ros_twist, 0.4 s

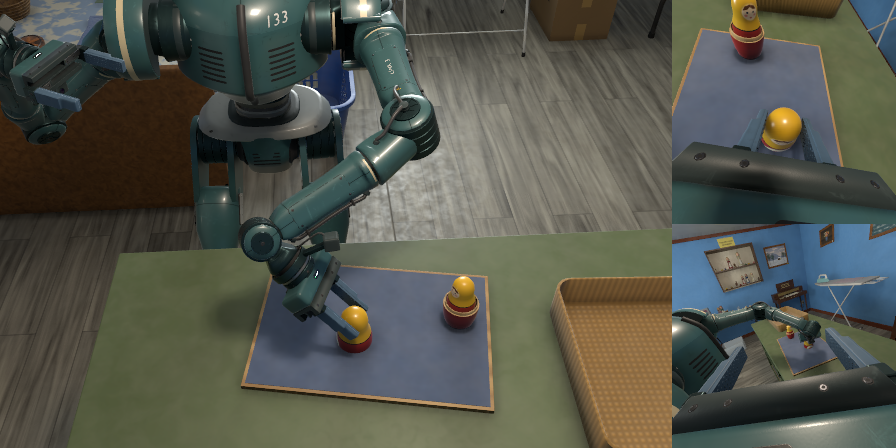R 282 -230 1140, 41 91 -7, 91 -41 -2, 110. L 553 169 843, 26 69 -68, 94 -35 1, 45. Base. Camera 1231 128 1703, -73 2 -69, 5 100 -2

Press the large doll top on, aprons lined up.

right_twist: {linear: {x: 0.000, y: 0.000, z: 0.000}, angular: {x: 0.00, y: 0.00, z: 0.00}}
right_gripper: {position: 0.110}
left_twist: {linear: {x: -0.001, y: 0.022, z: 0.084}, angular: {x: 0.00, y: 0.00, z: -0.27}}
left_gripper: {position: 0.035}
cmd_vel: {linear: {x: 0.000, y: 0.000}, angular: {z: 0.000}}
